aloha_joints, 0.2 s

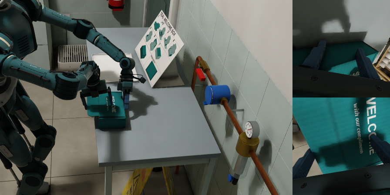R joints 82 20 -108 101 66 -69 -9, 432 -31 861, 20 2 -98, 97 13 20, 110. L joints 63 16 -83 54 101 -55 31, 560 9 825, 1 -57 -82, 11 -81 57, 60. Torso joints 438. Base. Camera 561 -1388 1948, 5 80 -60, 100 -1 7
[1.108, 0.280, -1.445, 0.944, 1.771, -0.962, 0.548, 0.55, 1.429, 0.344, -1.886, 1.763, 1.149, -1.208, -0.153, 1.00, 0.438, 0.000, 0.000, 0.000]

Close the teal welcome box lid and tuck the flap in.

[1.104, 0.279, -1.447, 0.951, 1.778, -0.978, 0.534, 0.54, 1.464, 0.340, -1.896, 1.746, 1.142, -1.185, -0.153, 0.93, 0.438, 0.000, 0.000, 0.000]
